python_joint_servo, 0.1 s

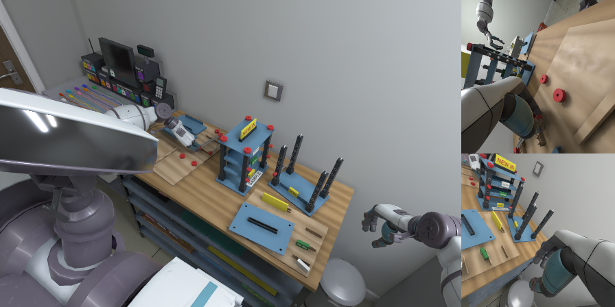R joints 127 88 -116 109 94 -46 -9, 610 -489 196, 0 1 -100, 89 46 1, 33, tips 22 31 154, 33 84 155, 9 84 154. L joints 71 55 -60 76 114 -59 -115, 786 353 32, 51 -14 -85, 27 96 0, 1, tips 22 -42 153, 24 -73 155, 9 -55 90. Torso joints 512. Base. Camera 16 -265 890, 66 34 -67, 50 -86 5
right.servo_j([2.220, 1.539, -2.025, 1.911, 1.640, -0.804, -0.155])
right.gripper.move(0.033)
right.move_thumb(0.022, 0.031, 0.154)
right.move_index(0.033, 0.084, 0.155)
right.move_middle(0.009, 0.084, 0.154)
left.servo_j([1.233, 0.955, -1.055, 1.323, 1.992, -1.026, -2.005])
left.gripper.move(0.001)
left.move_thumb(0.022, -0.042, 0.153)
left.move_index(0.024, -0.073, 0.155)
left.move_middle(0.009, -0.055, 0.090)
torso.move(0.512)
base.move(0.000, 0.000, 0.000)

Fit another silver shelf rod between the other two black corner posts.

right.servo_j([2.220, 1.539, -2.025, 1.911, 1.640, -0.804, -0.156])
right.move_thumb(0.021, 0.031, 0.154)
right.move_middle(0.009, 0.085, 0.154)
left.servo_j([1.242, 0.962, -1.050, 1.338, 1.988, -1.033, -1.988])
left.gripper.move(0.000)
left.move_thumb(0.023, -0.057, 0.149)
left.move_index(0.026, -0.060, 0.151)
left.move_middle(0.009, -0.055, 0.087)
